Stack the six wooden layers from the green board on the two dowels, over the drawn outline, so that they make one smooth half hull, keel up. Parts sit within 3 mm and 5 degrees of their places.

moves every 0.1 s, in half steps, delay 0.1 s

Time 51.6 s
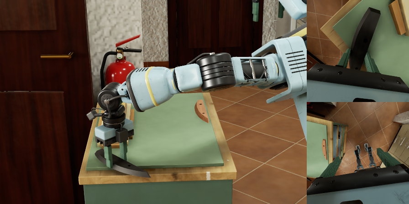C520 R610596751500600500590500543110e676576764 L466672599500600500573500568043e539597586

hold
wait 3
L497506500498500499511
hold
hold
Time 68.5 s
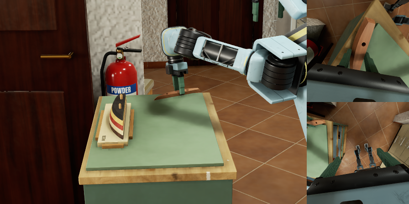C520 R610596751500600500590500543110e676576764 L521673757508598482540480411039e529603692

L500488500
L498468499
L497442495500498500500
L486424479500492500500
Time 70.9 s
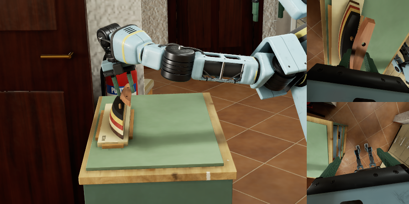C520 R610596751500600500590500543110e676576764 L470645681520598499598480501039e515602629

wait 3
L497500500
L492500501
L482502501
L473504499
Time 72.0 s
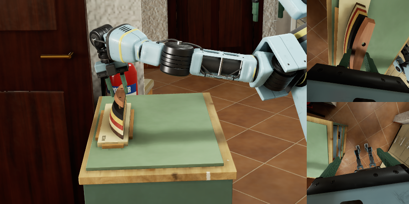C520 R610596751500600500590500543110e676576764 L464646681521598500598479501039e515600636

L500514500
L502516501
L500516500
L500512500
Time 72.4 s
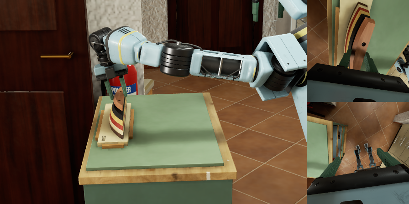C520 R610596751500600500590500543110e676576764 L464649681521598500598479501039e514601636

L500510500
L500508500
L500506500
hold
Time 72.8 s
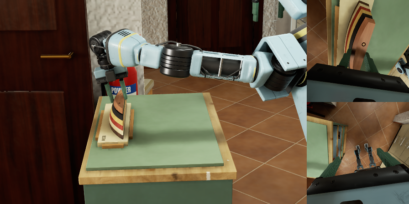C520 R610596751500600500590500543110e676576764 L464651681521598500598479501039e514602635

L500502500
hold
L500500500
hold
L500500500500500500510
L500500500500500500507
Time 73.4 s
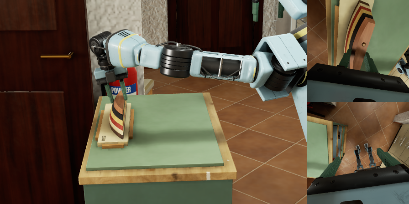C520 R610596751500600500590500543110e676576764 L464651681521598500598479501039e514602635

hold
hold
L500498500
L500492500
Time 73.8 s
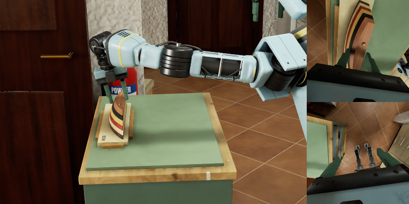C520 R610596751500600500590500543110e676576764 L464651681521598500598479501046e514602635

L501480498
L510456497499500502500
L522434495499500504500
L544434489500500510500
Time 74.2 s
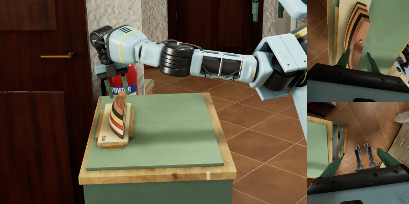C520 R610596751500600500590500543110e676576764 L465647681520598499598480501046e515601635

L562444483500500513500
L559458483500500513500
L535476492
L511494499
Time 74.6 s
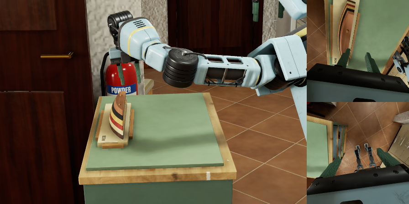C520 R610596750500600500590500543110e676576764 L475634678511599500599489501046e517604622

Le504486498
hold
Le505480497
Le507478495
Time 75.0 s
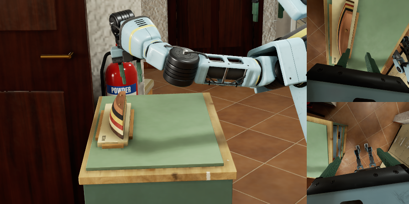C520 R610596751500600500590500543110e676577764 L477633678511599500599489501046e517603621

L502500501e507476495
Le505480497
Le507476498
Le507476498
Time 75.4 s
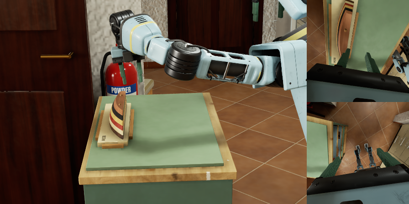C520 R610596751500600500590500543110e676576764 L477633678511599500599489501046e518598620

Le508470499
Le512462501
Le513462503
Le515460504
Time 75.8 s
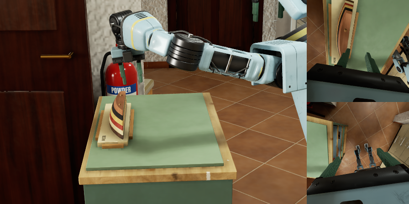C520 R610596751500600500590500543110e676576764 L477633678511599500599489501046e520591620

L507500498500500503532e515466494
L532498492499500507500e522476469
L556498488500500513500e531480448
L562498485500500513500e539470447
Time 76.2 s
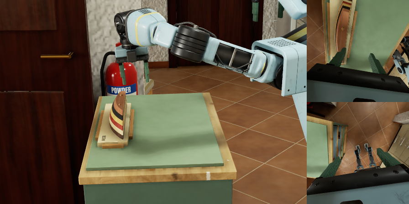C520 R610596751500600500590500543110e676576764 L481633677507600500600493501077e524584617

L548500487501500508500e533474462
L530504491501500506500
L512506497
L503502500
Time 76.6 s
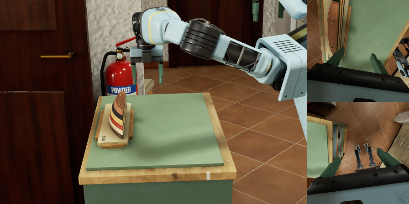C520 R610596751500600500590500543110e676576764 L490633674500600501600500501078e530580608

hold
hold
hold
hold
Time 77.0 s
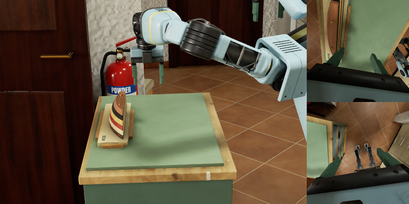C520 R610596751500600500590500543110e676576764 L490634674500600500600500501078e531580608

hold
hold
hold
hold
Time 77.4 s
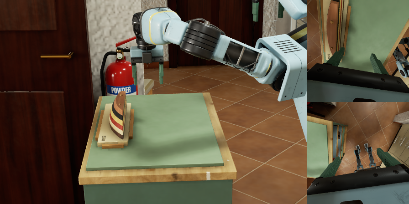C520 R610596751500600500590500543110e676576764 L490634674500600500600500501078e531580608

done
